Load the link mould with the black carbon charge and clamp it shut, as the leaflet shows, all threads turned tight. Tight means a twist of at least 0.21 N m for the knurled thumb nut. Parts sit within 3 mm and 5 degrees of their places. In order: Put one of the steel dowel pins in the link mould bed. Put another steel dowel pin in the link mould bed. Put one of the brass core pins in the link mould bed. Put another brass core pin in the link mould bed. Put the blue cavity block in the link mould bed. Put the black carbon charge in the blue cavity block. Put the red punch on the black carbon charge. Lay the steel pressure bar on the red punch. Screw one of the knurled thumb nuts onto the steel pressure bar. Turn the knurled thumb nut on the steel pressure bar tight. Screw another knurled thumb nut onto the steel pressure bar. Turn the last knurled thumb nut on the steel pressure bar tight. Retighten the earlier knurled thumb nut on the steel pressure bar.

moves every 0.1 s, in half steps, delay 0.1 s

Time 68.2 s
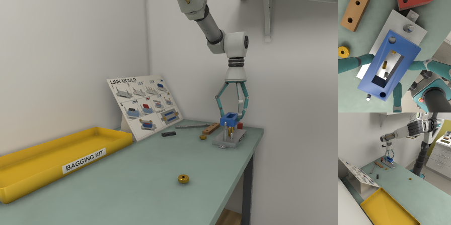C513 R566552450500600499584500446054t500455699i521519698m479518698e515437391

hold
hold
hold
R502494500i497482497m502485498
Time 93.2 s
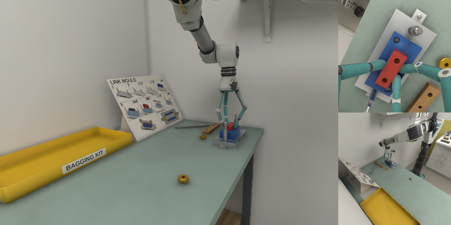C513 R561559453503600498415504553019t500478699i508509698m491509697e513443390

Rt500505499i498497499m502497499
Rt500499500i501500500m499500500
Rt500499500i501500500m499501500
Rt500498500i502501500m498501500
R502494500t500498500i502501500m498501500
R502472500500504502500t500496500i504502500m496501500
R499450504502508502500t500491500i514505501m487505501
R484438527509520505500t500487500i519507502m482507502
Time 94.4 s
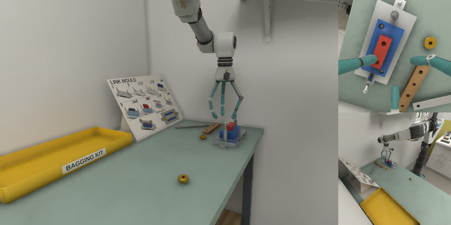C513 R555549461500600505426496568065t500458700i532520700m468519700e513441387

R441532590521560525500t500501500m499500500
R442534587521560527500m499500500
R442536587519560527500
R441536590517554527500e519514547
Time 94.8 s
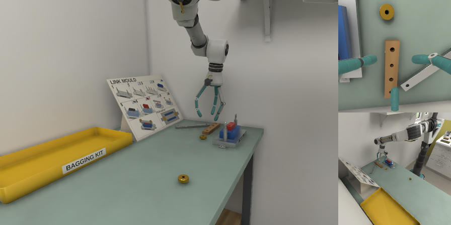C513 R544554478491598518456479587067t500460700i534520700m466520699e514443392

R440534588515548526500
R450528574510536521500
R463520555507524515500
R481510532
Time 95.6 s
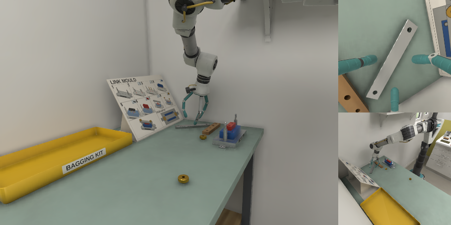C513 R530562498482593532494466594067t500460700i534520700m465520699e518447402

hold
R499506506489500494500t500503500i498498500m502498500
R494514513476500488500t500505500i496497500m504497500
R488526524458502479500t500505500i496497500
R488532526449502475500t500505500i495498500m504498500
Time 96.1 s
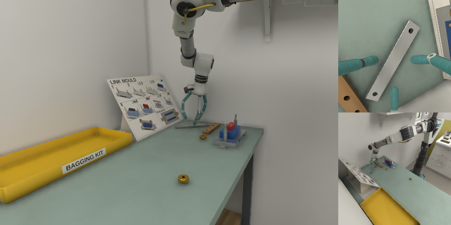C513 R529564499486596524492475596061t500463700i532518700m468518699e519448404

R494532523457502477500t500505500i495498500m504498500
R501528516475502484500t500505500i495498500m504498500
R501516506488500492500t500505500i495497500m504498500
R502506500t500505500i495497500m504498500
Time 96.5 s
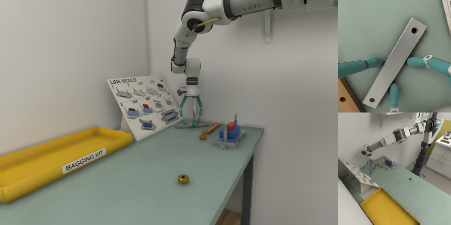C513 R528571501499600501492499600049t500469700i526516700m472516699e528456418

R503498495t500505500i495497500m504498500
Rt500505500i495497500m504497500
Rt500501500i495497500m504497500
Ri495497500m504498500
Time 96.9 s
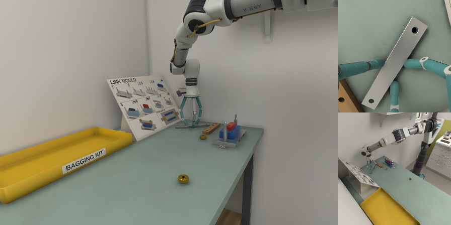C513 R528571501500600500491500600038t500474700i521513700m477513699e530457420

Ri495496500m504498500
Ri495496500m500500499
Ri495496499m499500500
Ri494495499
Ri494495499
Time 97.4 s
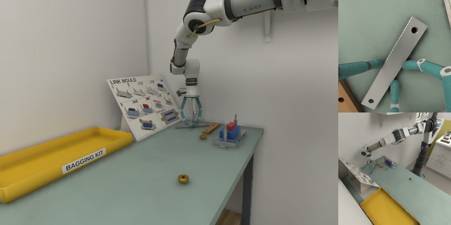C513 R528571501500600500491500600035t500473700i516511700m479512699e530457420

hold
Rt500507498i495495497m506497498
Rt500514496i487490494m514492496
Rt500521494i480485490m521488492
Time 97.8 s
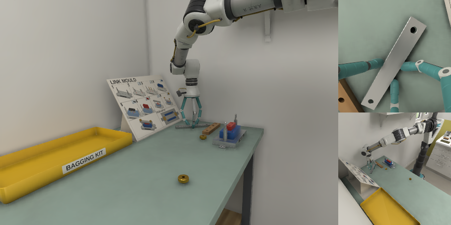C513 R528572501500600500491500600030t500473700i513510700m481511699e529457420

Rt500521494i481484491m516488494
Rt500522494i487483493m509488496
Rt500520494i492482494m503488497
Ri493482494m503487497
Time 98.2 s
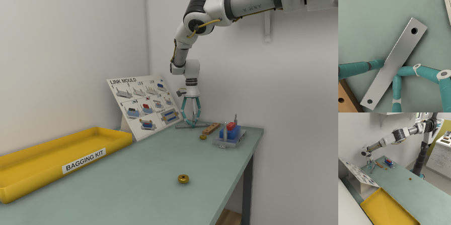C513 R528572501500600500491500600020t500474699i504509697m492509696e530457420

R503494493i494481495m503486497
Rt500521494i495480495
R503494491
Ri497480495m502487497
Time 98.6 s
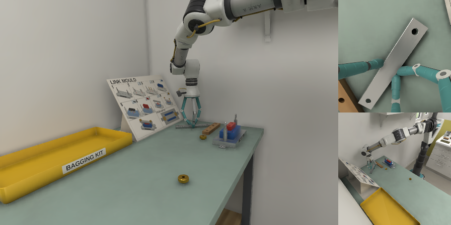C513 R528572501500600500491500600019t500473699i504508697m491508696e529457420

hold
Ri498479495m501487497
hold
R505484495500498500500i499480496m500487498
R507464493500494500500
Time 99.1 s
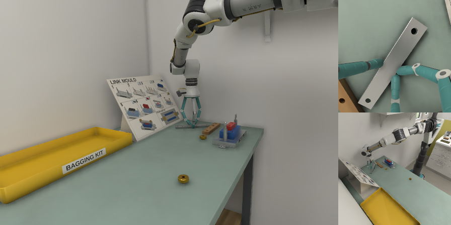C513 R528572501500600500491500600019t500473699i504508697m490507696e529457419

R515440481500488500500t500523493m499486498
R528418461500476498500
R540410438498464498500
R552418418497454496500
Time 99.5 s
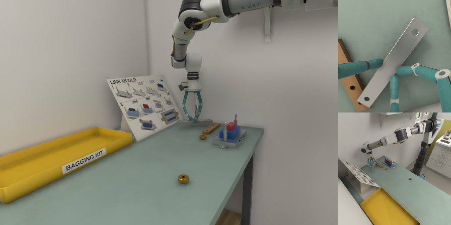C513 R531560496500600500479500598019t500472700i503507697m489506697e523453411

R561432408495450497500
R564448403495446497500e469468440
R566454403495444497500e477466449
R566458401495444497500
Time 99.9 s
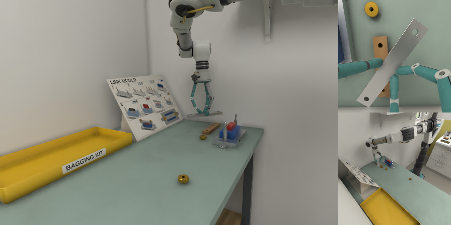C513 R542551480502600499449502586019t500472700i503507697m489506697e517446399

R568458401493444495500
R569458398493446495500
R568466401493452497500
R563476410495460497500
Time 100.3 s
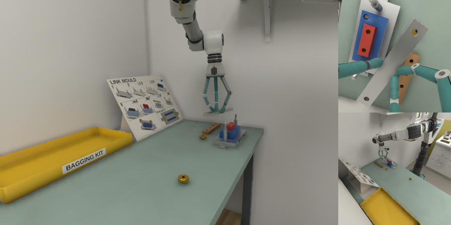C513 R554544462504600497425505566019t500472700i503507697m489506697e513441388

R550492426496472499500t500525492i501482496m501488497
R532508454498482498500
R518516476
R509512492498496498500
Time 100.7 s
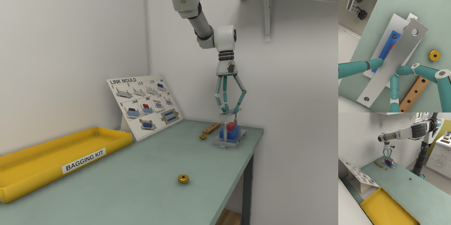C513 R560545453505600497417506555019t500472699i504507697m489506697e512439384

R504504499
hold
hold
hold
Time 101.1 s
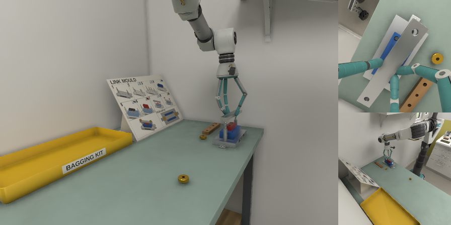C513 R560546452506600496416507554019t500472699i504507697m489506697e512439385

hold
hold
R504496501
hold
R502496502
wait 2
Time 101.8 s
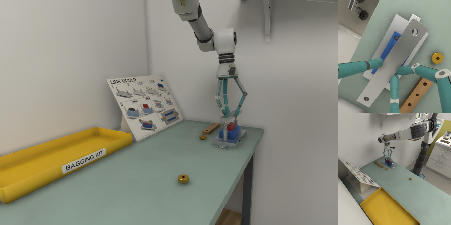C513 R560547453506600496416507554019t500472699i504507697m489506697e512439385

hold
R504496497500498500500
R502500498500494500500
R502504498500492500500
R502508498
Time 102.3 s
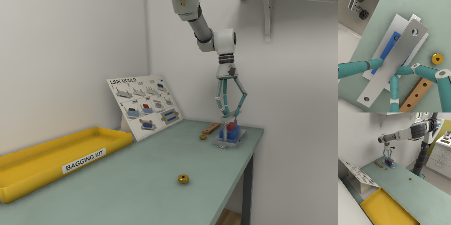C513 R560547453506600496415507552019t500472699i504507697m489506697e512439385

R504510497500496500500
R504510497
R502508500
R502508500
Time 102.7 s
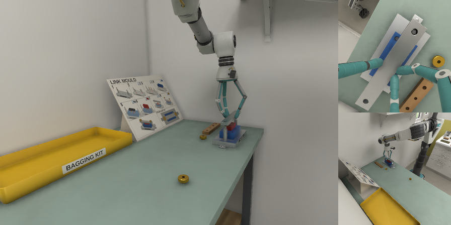C513 R560550453506600497414507551019t500472699i504507697m489506696e512440385

R502510500
R504510499
R504494499
hold
